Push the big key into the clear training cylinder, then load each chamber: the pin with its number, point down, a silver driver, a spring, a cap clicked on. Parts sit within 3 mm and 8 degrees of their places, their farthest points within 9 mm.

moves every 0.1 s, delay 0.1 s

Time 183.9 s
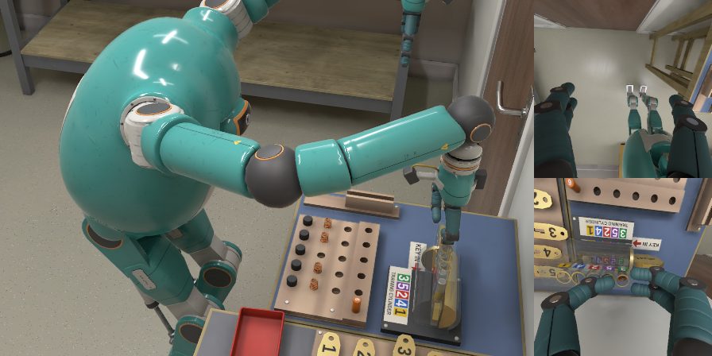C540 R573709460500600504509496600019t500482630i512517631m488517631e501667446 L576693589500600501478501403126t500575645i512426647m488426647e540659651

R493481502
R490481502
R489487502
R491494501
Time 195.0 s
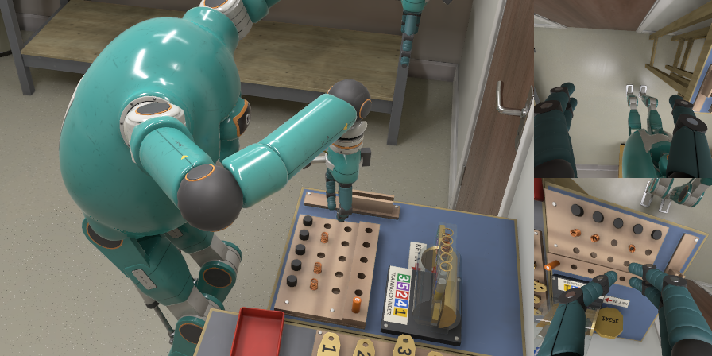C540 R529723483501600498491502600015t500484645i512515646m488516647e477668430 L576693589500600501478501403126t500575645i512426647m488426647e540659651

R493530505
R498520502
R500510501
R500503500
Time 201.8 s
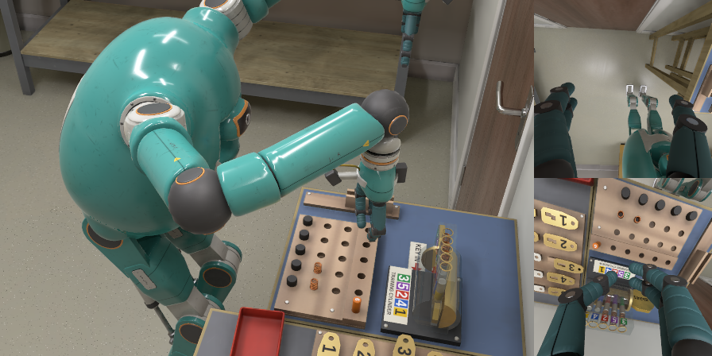C540 R537710460501600500492500600015t500484645i512516647m488516647e471667428 L576693589500600501478501403126t500575645i512426647m488426647e540659651

R462533513499500501500
R469537510
R477539507500500500500
R486536504
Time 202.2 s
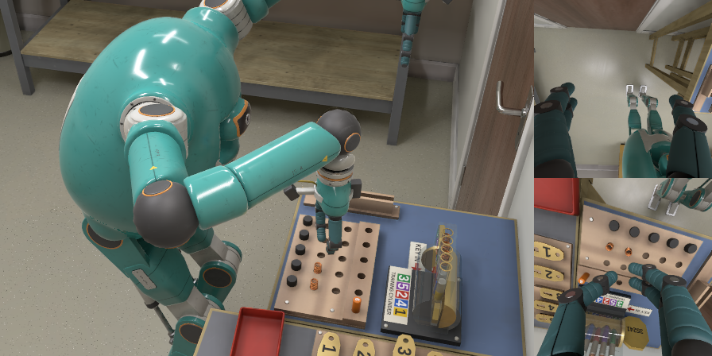C540 R523725465500600498492502600015t500484645i512515647m488516647e461670425 L576693589500600501478501403126t500575645i512426647m488426647e540659651

R493529503
R498519501
R500509500e500497501
R500503500e500497501
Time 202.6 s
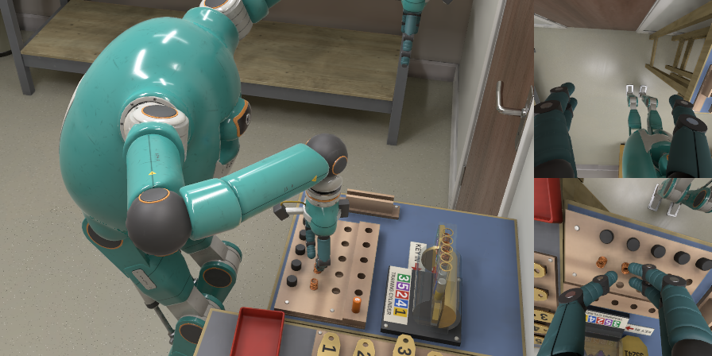C540 R522735465500600499492501600015t500484645i512515647m488516647e460671425 L576693589500600501478501403126t500575645i512426647m488426647e540659651

hold
hold
hold
R500505500
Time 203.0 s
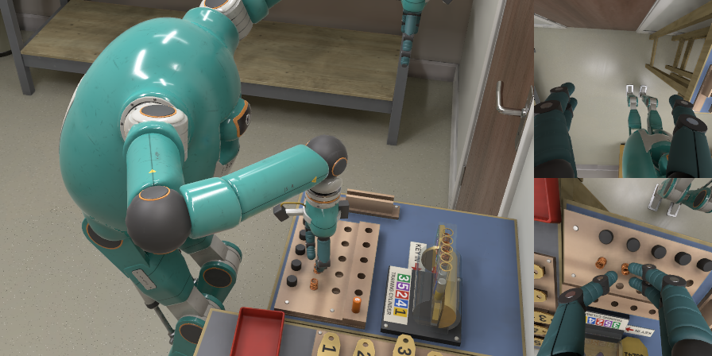C540 R522734465500600499492501600015t500484645i512515647m488516647e460671425 L576693589500600501478501403126t500575645i512426647m488426647e540659651

R500510500
R500512500t500503499i500497499m500497499
R500510500t500503500i500496500m500496500
R500507501t500505500i500495500m500495500
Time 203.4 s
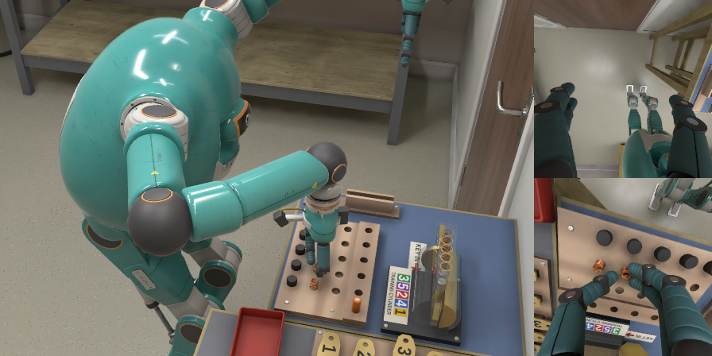C540 R522739465500600499492501600011t500486645i512513646m488514646e460672425 L576693589500600501478501403126t500575645i512426647m488426647e540659651

Ri500496500m500496500
R500501500t500504500i500495500m500495500
R500501500t500499500i500495500m500497500
Rt500499500i500495500m500500499
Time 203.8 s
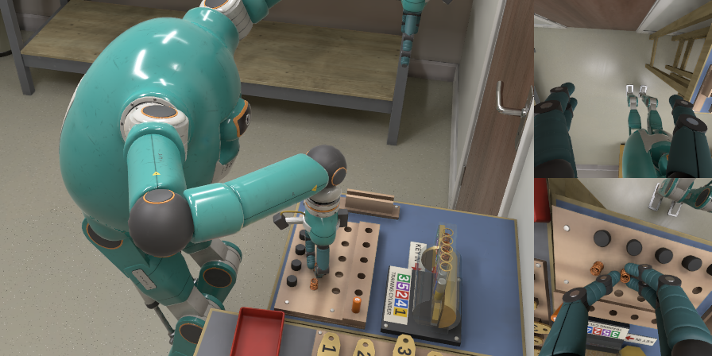C540 R522740466500600499492501600005t500488646i512509647m488510647e461672424 L576693589500600501478501403126t500575645i512426647m488426647e540659651

R500499500t500501499i500499499m500499499
R501495499t500506498i500498499m500497499
R501488499t500509497i500498498m500495499
R502480499t500507498
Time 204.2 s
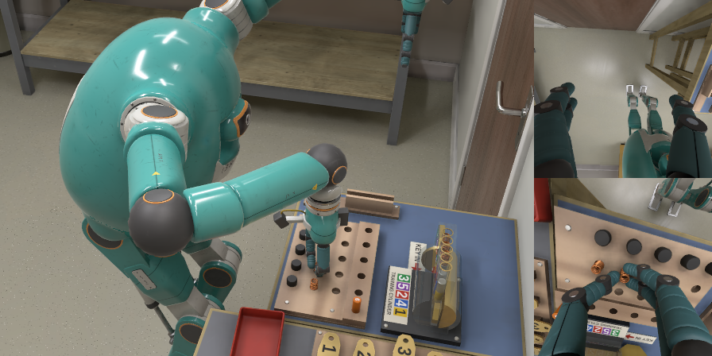C540 R522737465500600499492501600004t500489645i512508647m488510647e460671425 L576693589500600501478501403126t500575645i512426647m488426647e540659651

R505473498t500505498
R512465495i500496499m500494498
R518459492
R525458489501500501500
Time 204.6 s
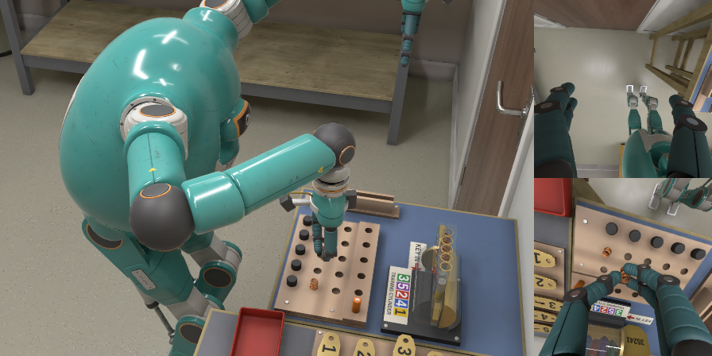C540 R526723463500600499492501600003t500489645i512508646m488510647e463669426 L576693589500600501478501403126t500575645i512426647m488426647e540659651

R530462487t500505498
R535467486501500500500t500506498e527492510
R538470485i500496498m500494497e528491512
R540475483501500500500m500493497
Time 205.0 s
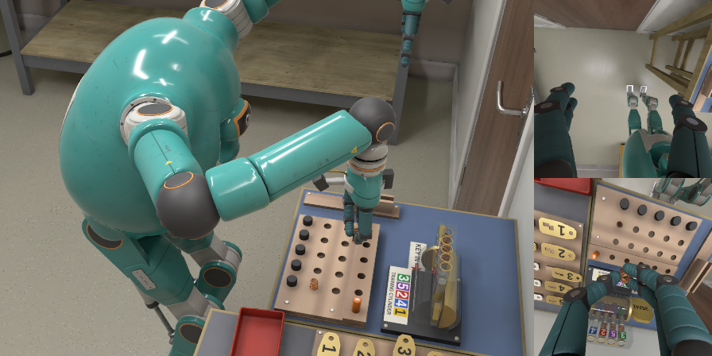C540 R543706456500600501492499600003t500489645i512508646m488510647e474666430 L576693589500600501478501403126t500575645i512426647m488426647e540659651

R542479482501500500500
R544483481501500500500
R545487480
R543493481500500499500
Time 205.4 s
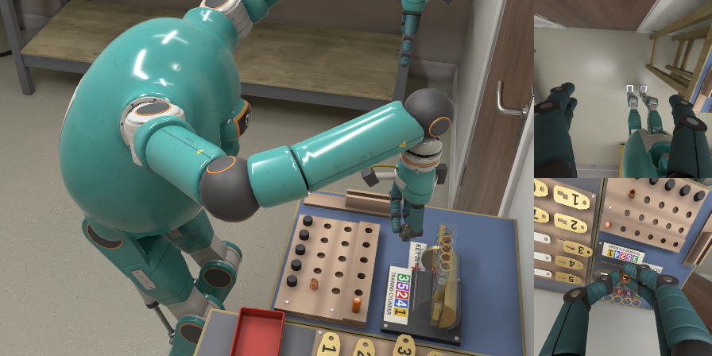C540 R561700448499600504491496600002t500489645i512507646m488510647e490665438 L576693589500600501478501403126t500575645i512426647m488426647e540659651

R539499484500500499500
R527508488
R516513492
R507511495e502502502
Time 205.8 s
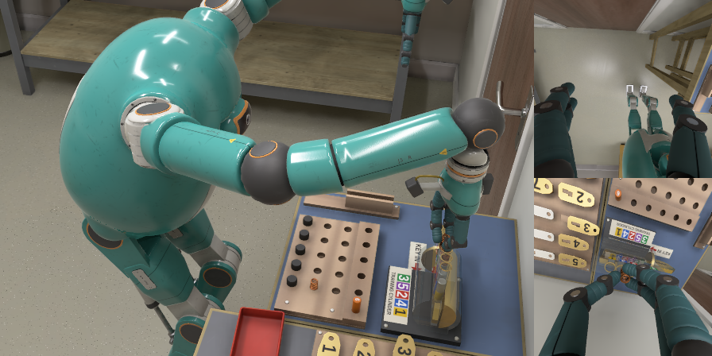C540 R571702444499600504491496600002t500489645i512507646m488510647e501667445 L576693589500600501478501403126t500575645i512426647m488426647e540659651

R502505498
hold
R500501500
hold
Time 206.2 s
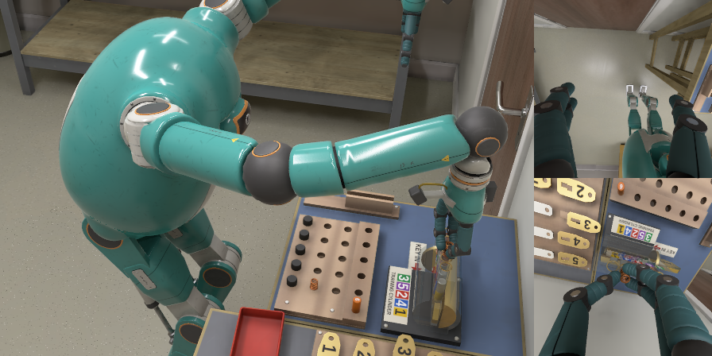C540 R572704443500600504491496600002t500489645i512507646m488510647e500666445 L576693589500600501478501403126t500575645i512426647m488426647e540659651

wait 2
R500501501
R500503501
R500505501
R500505500
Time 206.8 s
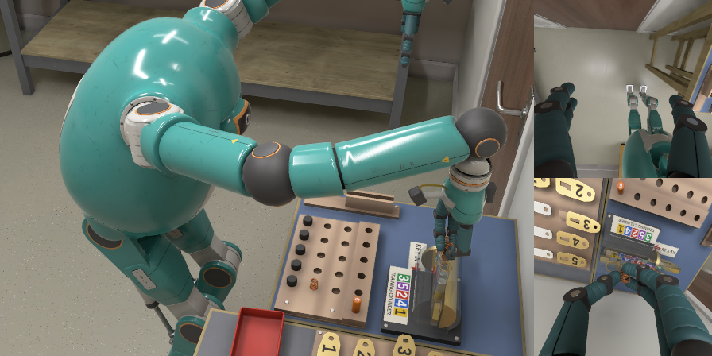C540 R571705444500600503491496600002t500489645i512507646m488510647e500667445 L576693589500600501478501403126t500575645i512426647m488426647e540659651

R500505500
R500505500
R500504500
hold
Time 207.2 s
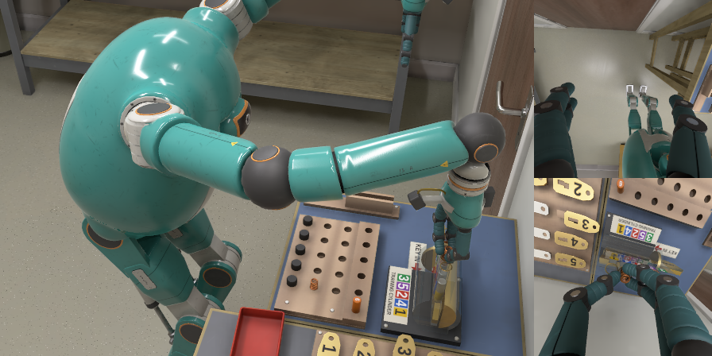C540 R571707444500600504492496600002t500489645i512507646m488510647e500668444 L576693589500600501478501403126t500575645i512426647m488426647e540659651

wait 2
Rt500503499i500499500m500497499
Rt500499500i500499500m500499500
Rt500498500i500502500m500502500
Rt500497500i500503500m500503500
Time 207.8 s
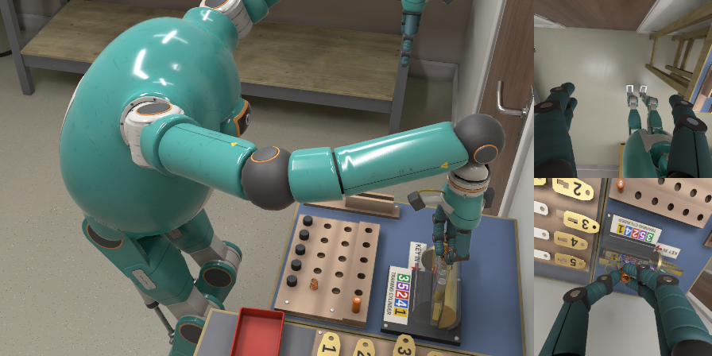C540 R571707444500600504492496600005t500488646i512508646m488510647e500668444 L576693589500600501478501403126t500575645i512426647m488426647e540659651

Rt500497500i500505500m500504500
Rt500496500i500505500m500504500
Rt500498500i500505500
hold
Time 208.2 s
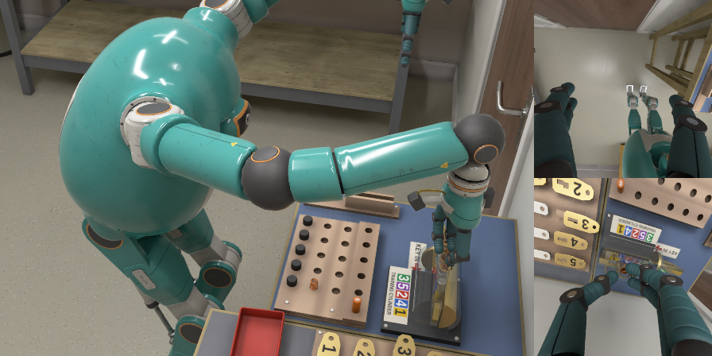C540 R571707444500600504491496600013t500484646i512513646m488515647e500668444 L576693589500600501478501403126t500575645i512426647m488426647e540659651

hold
hold
R498498500i500501500
R495493501
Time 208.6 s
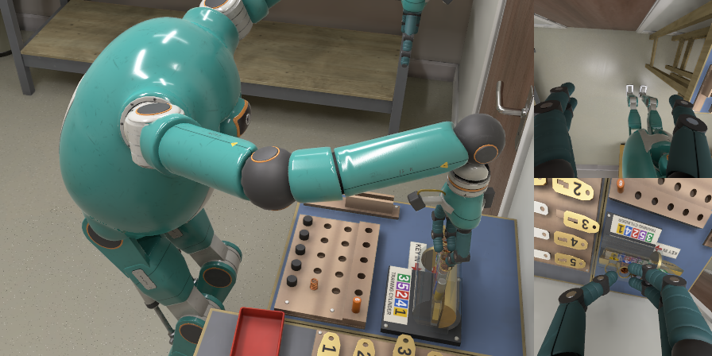C540 R571707444500600503491496600014t500484646i512515646m488515647e500668444 L576693589500600501478501403126t500575645i512426647m488426647e540659651

R486489503t500499500
R473490506
R460495508
R452500509499500500500e458497474
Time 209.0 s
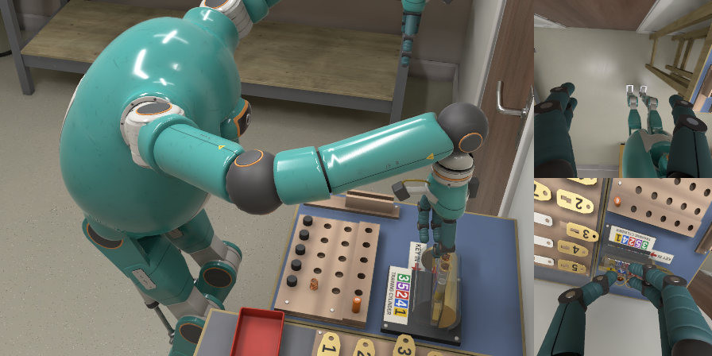C540 R561703446500600503491497600015t500483646i512515646m488515647e490667437 L576693589500600501478501403126t500575645i512426647m488426647e540659651

R450506510e455496477
R451512511499500500500
R452518511
R454522510499500501500
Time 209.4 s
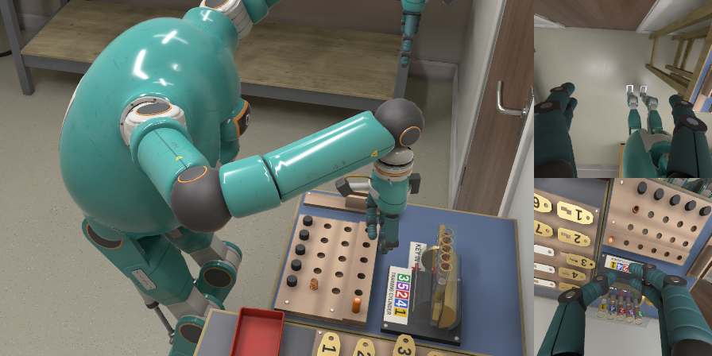C540 R540708451501600501491499600016t500483646i512515646m488515647e471666428 L576693589500600501478501403126t500575645i512426647m488426647e540659651

R457527509
R461533509499500500500
R468537507
R477539505
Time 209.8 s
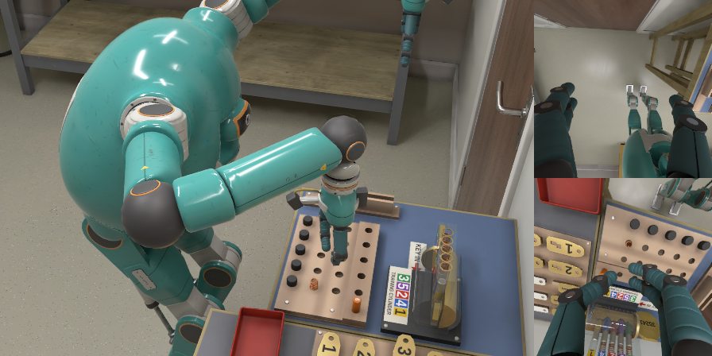C540 R523721455501600498492502600016t500483646i512515646m488515647e456669425 L576693589500600501478501403126t500575645i512426647m488426647e540659651

R486536503500500501500
R493529502
R497519501
R500509500
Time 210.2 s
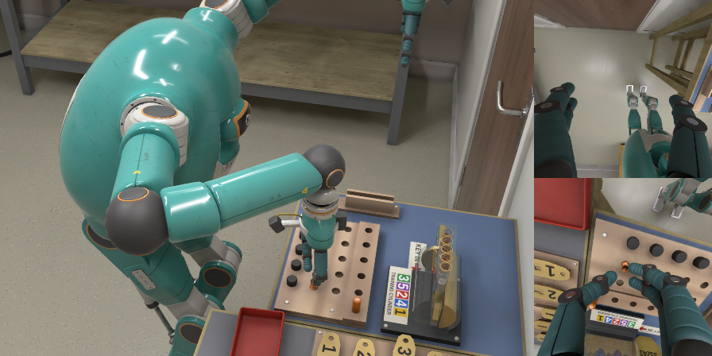C540 R519734456500600498492502600016t500483646i512515646m488515647e453671424 L576693589500600501478501403126t500575645i512426647m488426647e540659651

R500503500
hold
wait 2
R500505500
R500510500t500501500m500499500
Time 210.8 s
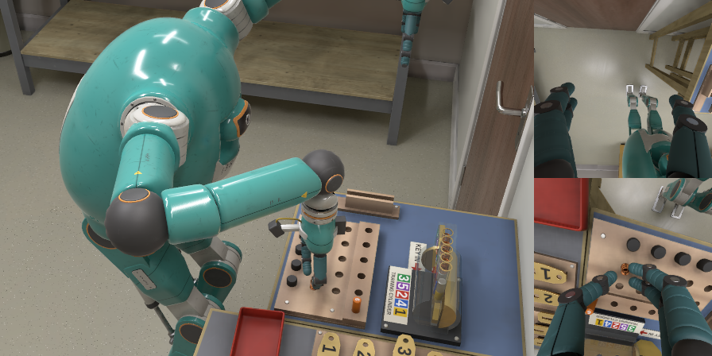C540 R519735456500600498492502600016t500483646i512515646m488515647e453671424 L576693589500600501478501403126t500575645i512426647m488426647e540659651

R500512500t500504499i500498500m500496499
R500510500t500504500i500497500m500496500
R500507500t500505500i500495500m500494500
Rt500504500m500495500
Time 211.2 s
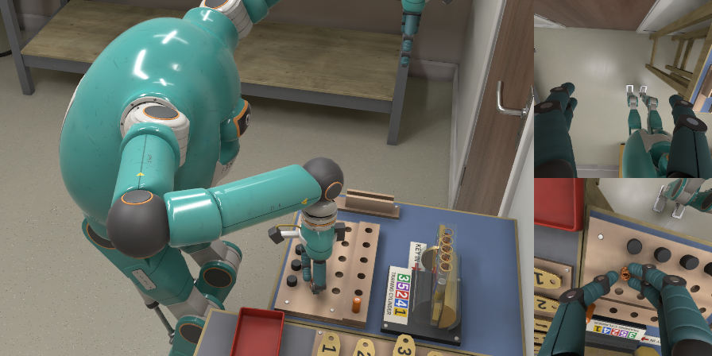C540 R519739456500600498492502600009t500487645i512513646m488512647e453672424 L576693589500600501478501403126t500575645i512426647m488426647e540659651

R500501500t500505500i500495500m500494500
R500501500t500501500i500498500m500499500
Rt500503499i500498499m500497499
R500499499t500506497i500496498m500496498
